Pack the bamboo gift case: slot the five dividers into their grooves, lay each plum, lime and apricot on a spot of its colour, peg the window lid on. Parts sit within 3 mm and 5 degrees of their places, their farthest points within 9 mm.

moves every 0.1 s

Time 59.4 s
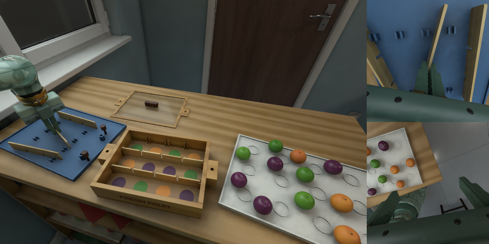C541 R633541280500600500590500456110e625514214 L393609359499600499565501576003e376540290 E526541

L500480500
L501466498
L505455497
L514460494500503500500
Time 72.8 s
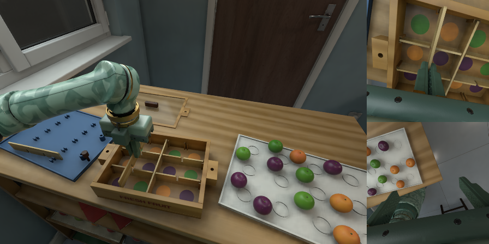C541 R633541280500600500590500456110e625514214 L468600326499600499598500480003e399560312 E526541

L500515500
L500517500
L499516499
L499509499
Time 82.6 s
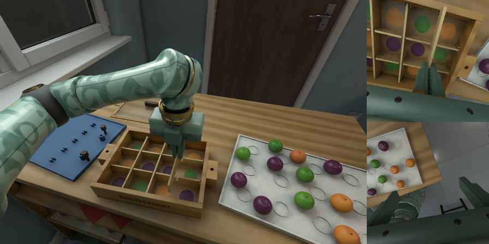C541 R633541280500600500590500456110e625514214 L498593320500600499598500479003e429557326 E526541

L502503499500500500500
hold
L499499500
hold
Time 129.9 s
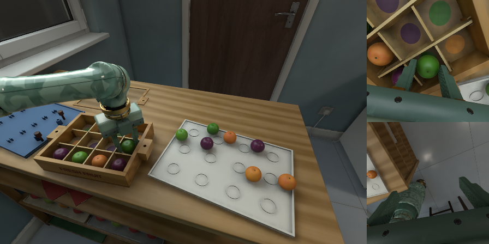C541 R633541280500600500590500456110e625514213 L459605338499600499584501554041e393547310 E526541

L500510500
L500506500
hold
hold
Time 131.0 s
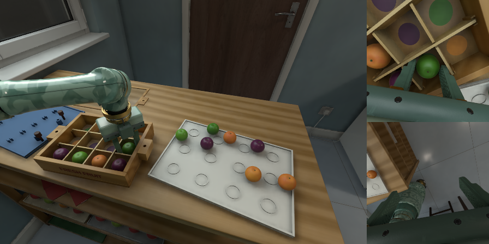C541 R633541280500600500590500456110e625514214 L460608338500600499584501554044e393548310 E526541

L499491500
L500480500
L506468500
L515462500500500500509
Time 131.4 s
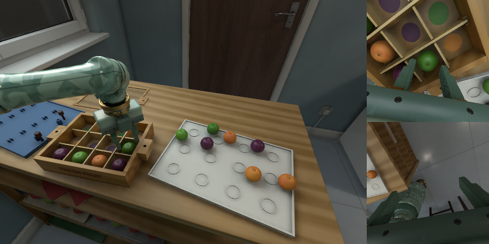C541 R633541280500600500590500456110e625514214 L461600338500600499584501554044e394546311 E526541

L532473501
L547489502
L554499502
L554502501
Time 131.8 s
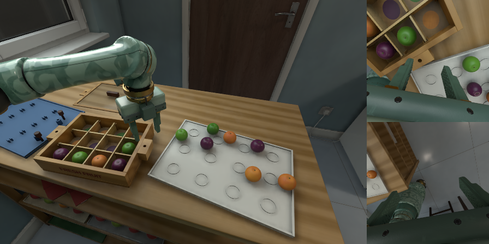C541 R633541280500600500590500456110e625514213 L478593339499600499584501554053e409544321 E526541

L554502501
L554502502
L554503502
L554503502
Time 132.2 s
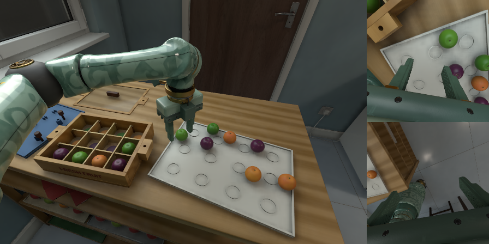C541 R633541280500600500590500456110e625514213 L502594340499600499584502554053e431545328 E526541

L554502502
L555502502
L555503502
L554503502
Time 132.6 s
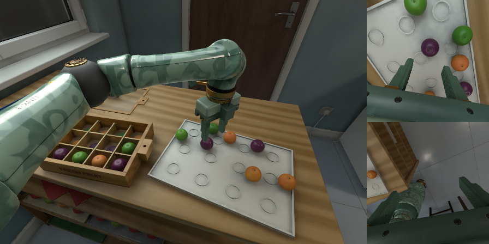C541 R633541280500600500590500456110e625514213 L526595341499600499584502554053e455545329 E526541

L554503502
L554503503
L553504503501500498500
L549505502
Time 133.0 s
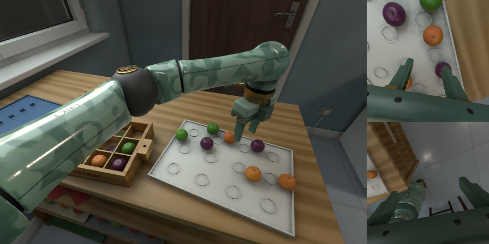C541 R633541280500600500590500456110e625514213 L549597342499600499584501554053e481545321 E526541

L535508501
L521510501
L509507502
L502503501
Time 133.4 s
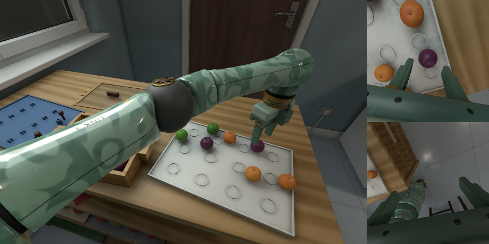C541 R633541280500600500590500456110e625514214 L560600342500600499584500554053e494546312 E526541

hold
hold
L499504500500500500497
L499510500500500500496
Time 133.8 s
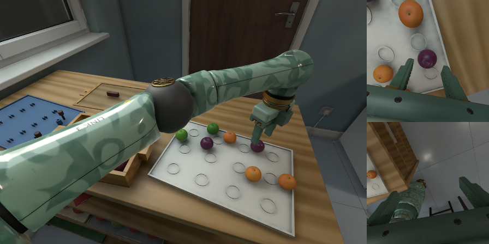C541 R633541280500600500590500456110e625514214 L560601342500600500584500554050e494547312 E526541

L499514500
L499515500500500500497
L499513499
L499511499500500500497
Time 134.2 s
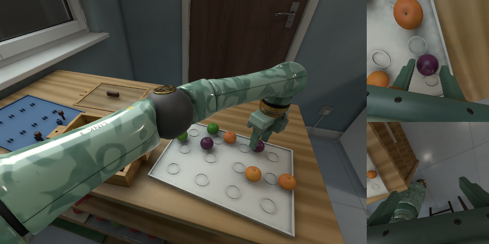C541 R633541280500600500590500456110e625514213 L560607342500600499584500554046e494550312 E526541

hold
L500501500500500500497
hold
hold
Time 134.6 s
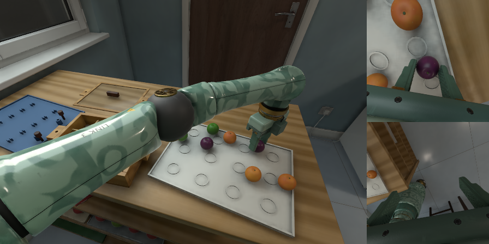C541 R633541280500600500590500456110e625514214 L560609342500600499584500554042e494551311 E526541

hold
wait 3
L500491499
L499481499
L498466500
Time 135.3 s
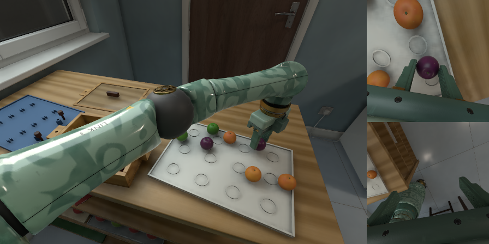C541 R633541280500600500590500456110e625514213 L560605342500600499584500554041e494549312 E526541

L495456500
L482459500
L466468500e457486527
L453483501500500500500
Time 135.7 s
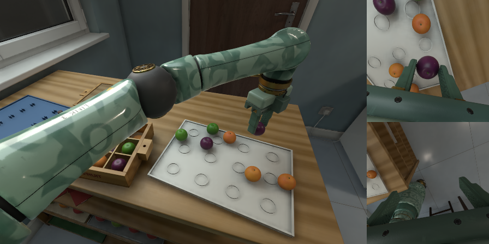C541 R633541280500600500590501456110e625514214 L552589343500600500584500554041e484542319 E526541

L447495499
L446501498
L446502499
L446502499
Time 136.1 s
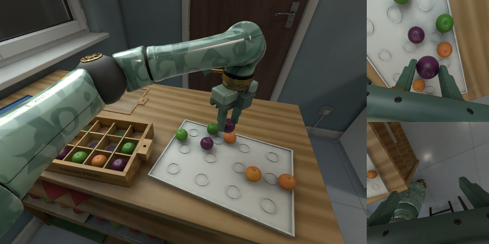C541 R633541280500600500590501456110e625514214 L530587342501600501584499554041e459542328 E526541

L445502499
L445502499
L446502499
L446502499
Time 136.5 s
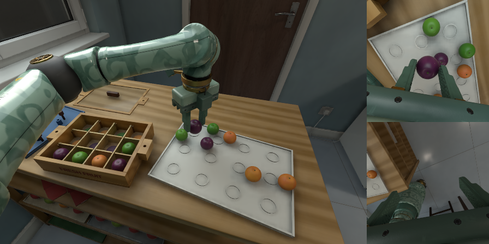C541 R633541280500600500590501456110e625514214 L506588342501600500584499554041e435543329 E526541

L446502499
L446502499
L445502498
L445501498
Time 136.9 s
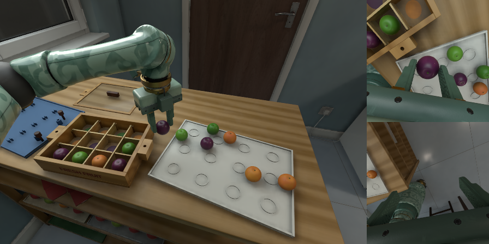C541 R633541280500600500590501456110e625514213 L483589342501600500584499554041e414544323 E526541

L445501499
L446502499
L447502499
L447504499
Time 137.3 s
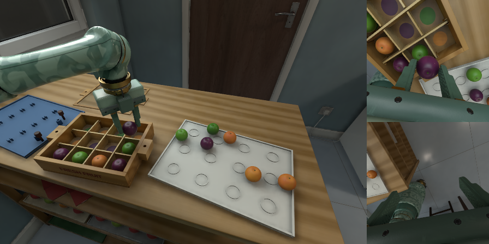C541 R633541280500600500590501456110e625514214 L460589342501600500584500554041e395544311 E526541

L451506499
L465509499
L481510499
L492507500
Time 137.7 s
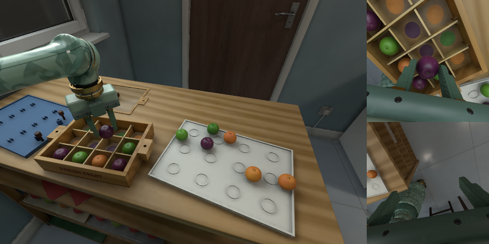C541 R633541280500600500590500456110e625514214 L445593342501600499584500554041e385543301 E526541

hold
hold
hold
L500507500
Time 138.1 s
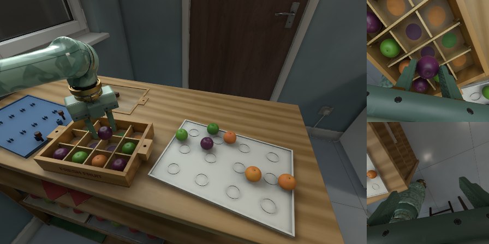C541 R633541280500600500590500456110e625514214 L444594342500600499584500554041e384543301 E526541

L500515499
L500520499
L500521499
L500518499
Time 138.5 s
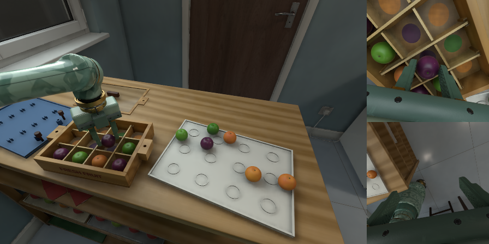C541 R633541280500600500590500456110e625514214 L444603342500600499584500554041e384545301 E526541

L500514499
L500512500
L500510500
L500505500
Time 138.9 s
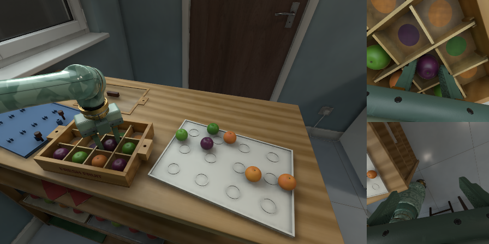C541 R633541280500600500590500456110e625514213 L444608342500600499584500554041e384546301 E526541

L500501499
hold
hold
L499500500500500500503
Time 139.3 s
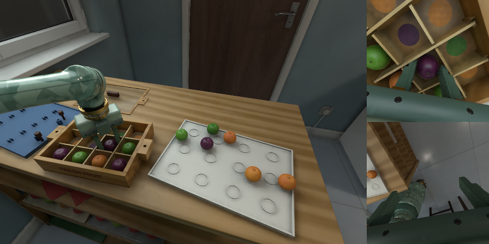C541 R633541280500600500590500456110e625514214 L444608342500600499584500554043e384546301 E526541

hold
hold
hold
L500492500
L501481500
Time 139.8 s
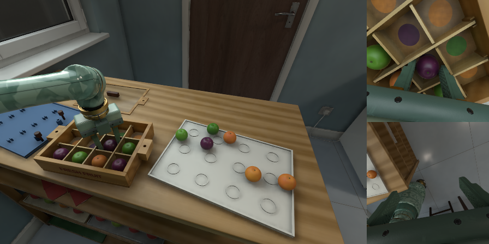C541 R633541280500600500590500456110e625514213 L444607342500600499584500554044e384546301 E526541

L505467500
L513460500501500500509
L531472501
L546490502
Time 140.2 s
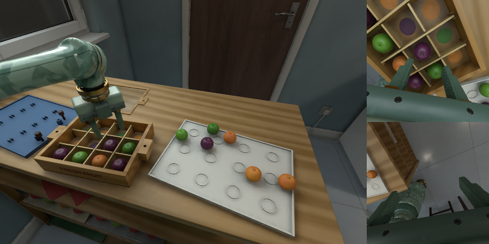C541 R633541280500600500590500456110e625514214 L451593342500600500584500554053e389545306 E526541

L554500503499500500500
L555503502e542503532
L554503501
L553503502
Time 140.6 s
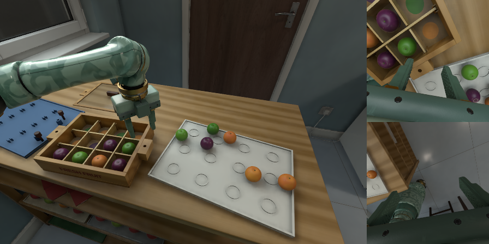C541 R633541280500600500590500456110e625514214 L474594343500600499584501554053e406546319 E526541

L554503502
L554503502
L554503502
L553503502
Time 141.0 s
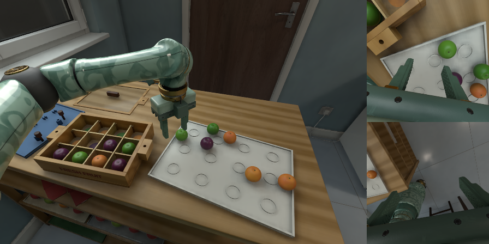C541 R633541280500600500590500456110e625514214 L498596344500600499584501554053e428547328 E526541

L552505502
L549507502
L535509501
L520510500
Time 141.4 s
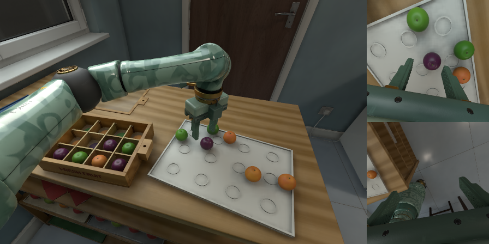C541 R633541280500600500590500456110e625514214 L518599345499600499584501554053e447549329 E526541

L508506501
L502502501500500500500
L500500500
hold
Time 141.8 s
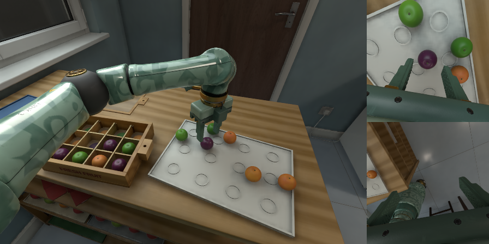C541 R633541280500600500590500456110e625514214 L520600345499600499584501554053e450550329 E526541

L499500499500500499497
L499504499
L500509499500500500497
L500513500
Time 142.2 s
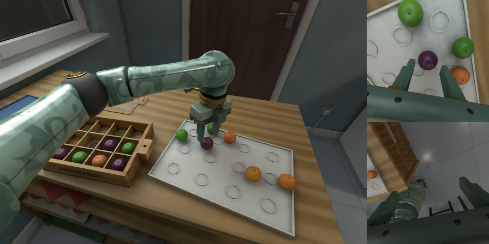C541 R633541280500600500590500456110e625514214 L520602345500600499584500554047e450551329 E526541

L500514500500500500497
L499513499
L499511499500500500497
hold
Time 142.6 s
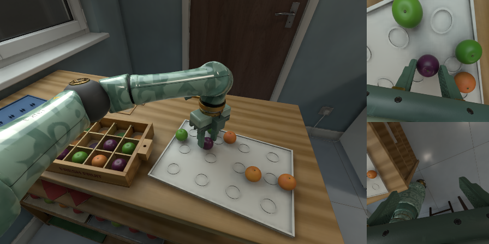C541 R633541280500600500590500456110e625514214 L520608345500600499584501554041e450555328 E526541

L500502500500500500497
hold
hold
L500493500
L500483500
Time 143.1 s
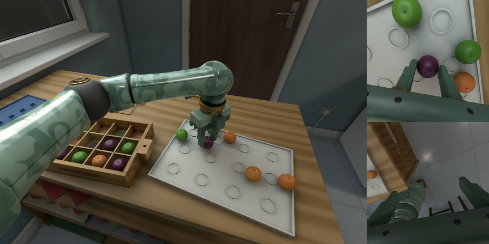C541 R633541280500600500590500456110e625514213 L520606345500600499584501554040e450554328 E526541

L499467500
L495456499
L482457499
L467467500
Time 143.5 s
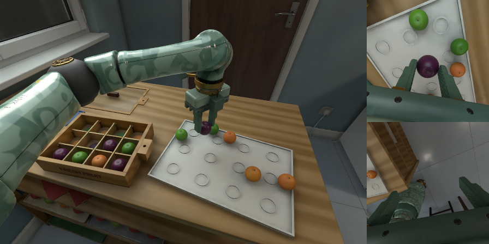C541 R633541280500600500590501456110e625514214 L515590345500600499584500554040e446544330 E526541

L455482500500500500500
L449495499
L447500499
L446502499
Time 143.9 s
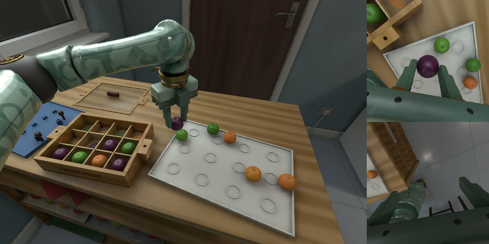C541 R633541280500600500590501456110e625514213 L493587345501600500584500554040e426542327 E526541

L447502499
L446502499
L446502499
L446502499
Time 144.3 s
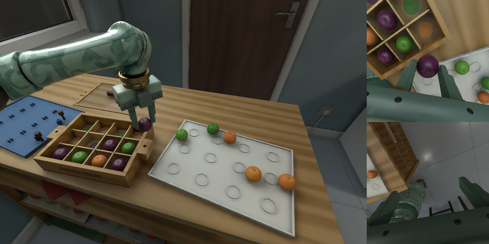C541 R633541280500600500590501456110e625514214 L470588345501600500584500554040e406543319 E526541

L446502499
L447502499
L447501499
L447502499
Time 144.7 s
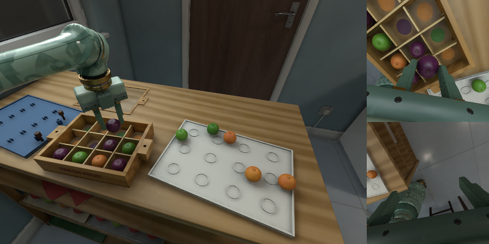C541 R633541280500600500590501456110e625514213 L447589345500600499584500554040e389543307 E526541

L448503499
L452506499
L466509500
L482510500
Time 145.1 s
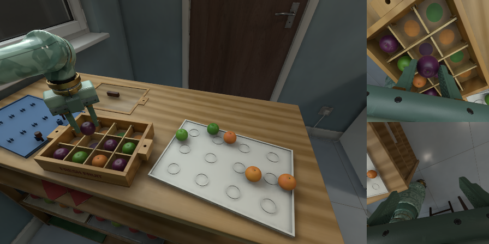C541 R633541280500600500590500456110e625514214 L430592345500600499584500554040e379541294 E526541

L493507500
hold
hold
hold
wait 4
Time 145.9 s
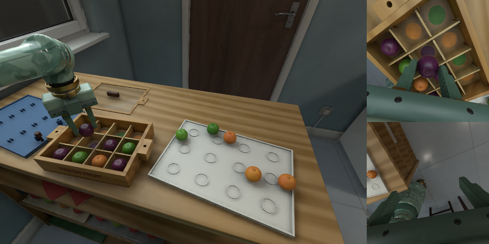C541 R633541280500600500590500456110e625514214 L429593345500600499584501554040e379541293 E526541

L500507499
L501515499
L500520499
L500520499501500500500
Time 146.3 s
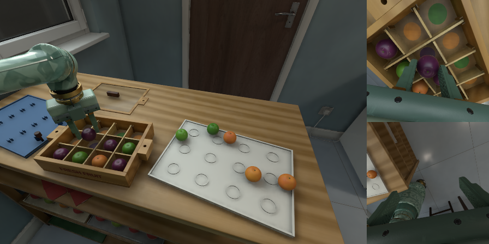C541 R633541280500600500590500456110e625514214 L429599345500600499584501554040e379542293 E526541

L500518499
L500514499
L500512500
L500510500
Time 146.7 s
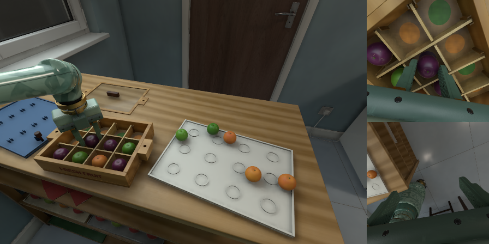C541 R633541280500600500590500456110e625514214 L429606345500600500584500554040e379543293 E526541

L499506500
hold
hold
hold
L500501499500500500504
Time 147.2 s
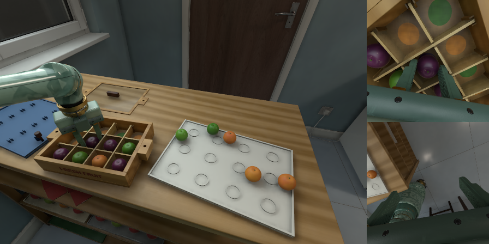C541 R633541280500600500590500456110e625514214 L429607345500600500584500554040e379543294 E526541

hold
hold
L500499500
hold
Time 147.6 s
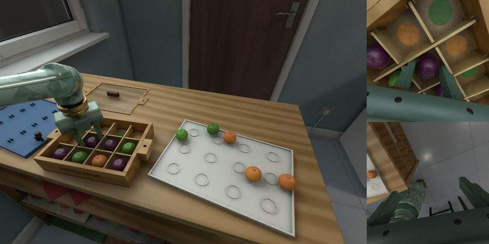C541 R633541280500600500590500456110e625514214 L429608345500600500584500554044e379543293 E526541

hold
hold
hold
hold
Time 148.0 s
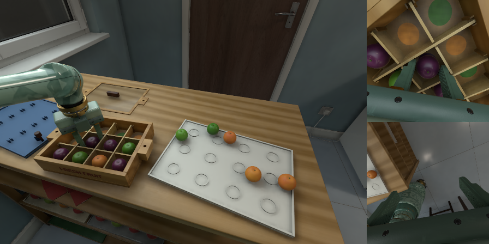C541 R633541280500600500590500456110e625514214 L429607345500600500584500554044e379543293 E526541

L500491499
L501481499
L506469498
L514462497500500500510
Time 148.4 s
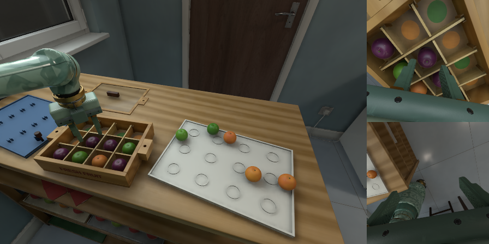C541 R633541280500600500590500456110e625514214 L431598344500600500584500554044e379542293 E526541

L529472493
L544488490500500500500
L551498488
L552501488e525504529
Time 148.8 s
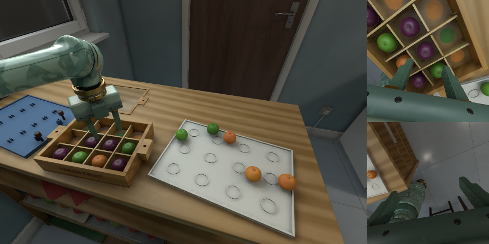C541 R633541280500600500590500456110e625514213 L450593340500600500584500555054e386544303 E526541

L552502487
L552501487
L552502487
L551502487
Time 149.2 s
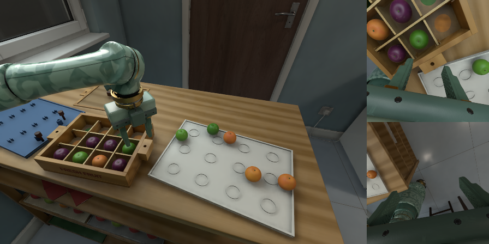C541 R633542281500600500590500456110e625514214 L473594334499600500584500554054e400546316 E526541

L552501487
L552501487
L551501488
L551501488
